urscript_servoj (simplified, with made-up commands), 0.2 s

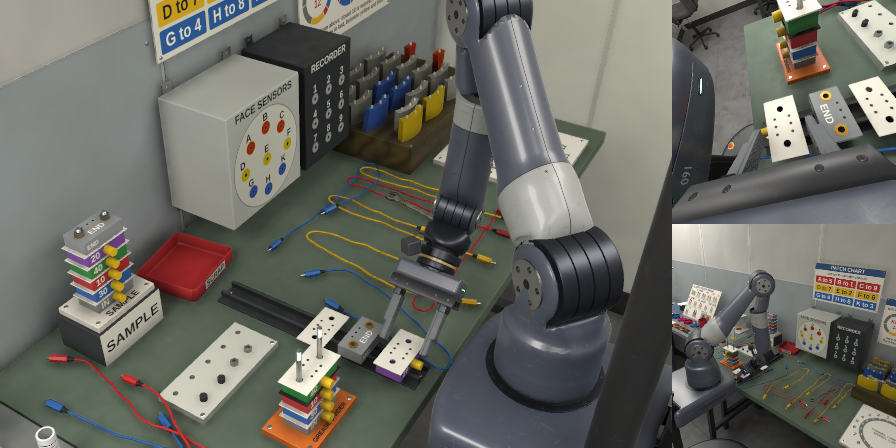R joints 37 50 122 48 50 7, 280 -9 51, 1 71 -71, 100 -1 1, 61. Torso joints 516. Base. Camera -93 826 943, 42 -69 -59, -85 -52 1
servoj([0.6523, 0.8797, 2.1347, 0.8403, 0.8663, 0.1240])
rq_move(114)
set_torso([0.516])
set_base([0.000, 0.000, 0.0000])

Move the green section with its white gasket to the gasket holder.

servoj([0.6511, 0.7357, 2.1629, 0.7756, 0.9466, 0.2315])
set_base([0.000, 0.000, 0.0002])
